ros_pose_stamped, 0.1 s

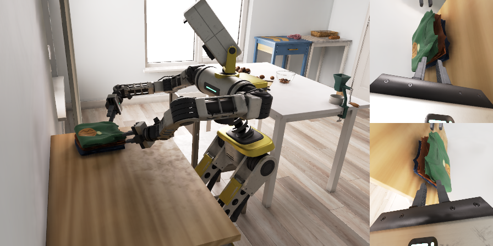R 428 -441 71, 49 79 -37, 34 22 92, 25. L 425 -183 71, 51 -77 -38, -35 22 -91, 25. Base. Camera 805 1040 710, -44 -80 -41, -88 47 3
right_pose: {position: {x: 0.4284, y: -0.4413, z: 0.0712}, orientation: {x: 0.296, y: 0.774, z: 0.550, w: 0.109}}
right_gripper: {position: 0.0252}
left_pose: {position: {x: 0.4248, y: -0.1831, z: 0.0713}, orientation: {x: -0.307, y: 0.772, z: -0.545, w: 0.117}}
left_gripper: {position: 0.0246}
base: {forward: 0.0000, left: 0.0000, turn_left: 0.000}

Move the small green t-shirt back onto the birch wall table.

right_pose: {position: {x: 0.4283, y: -0.4443, z: 0.0711}, orientation: {x: 0.296, y: 0.774, z: 0.549, w: 0.106}}
left_pose: {position: {x: 0.4252, y: -0.1802, z: 0.0713}, orientation: {x: -0.307, y: 0.770, z: -0.547, w: 0.114}}
base: {forward: -0.0001, left: 0.0000, turn_left: 0.000}
